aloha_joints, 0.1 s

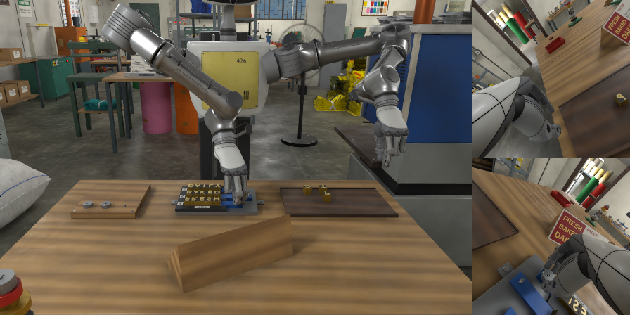R joints 104 39 -112 106 -126 50 -79, 599 -47 41, 1 0 -100, 99 14 1, 20, tips 16 33 134, 26 69 136, 7 69 135, -11 43 71. L joints 80 91 -96 126 51 -43 68, 604 372 132, 0 0 -100, -100 9 0, 14, tips 15 -29 134, 16 -73 136, 7 -47 80, -11 -43 71. Torso joints 654. Base. Camera 1478 -185 478, -93 14 -34, 15 99 0
[1.391, 1.592, -1.676, 2.196, 0.896, -0.757, 1.182, 0.14, 0.015, -0.029, 0.134, 0.016, -0.073, 0.136, 0.007, -0.047, 0.080, -0.011, -0.043, 0.071, 1.816, 0.679, -1.961, 1.842, -2.205, 0.874, -1.377, 0.19, 0.016, 0.033, 0.134, 0.026, 0.069, 0.136, 0.007, 0.069, 0.135, -0.011, 0.043, 0.071, 0.654, 0.000, 0.000, 0.000]

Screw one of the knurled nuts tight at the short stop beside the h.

[1.391, 1.592, -1.676, 2.196, 0.897, -0.757, 1.181, 0.14, 0.015, -0.029, 0.134, 0.016, -0.072, 0.136, 0.007, -0.047, 0.080, -0.011, -0.043, 0.072, 1.795, 0.557, -1.897, 1.749, -2.047, 1.229, -1.032, 0.03, 0.018, 0.053, 0.128, 0.024, 0.057, 0.133, 0.007, 0.060, 0.132, -0.011, 0.043, 0.068, 0.654, 0.000, 0.000, 0.000]
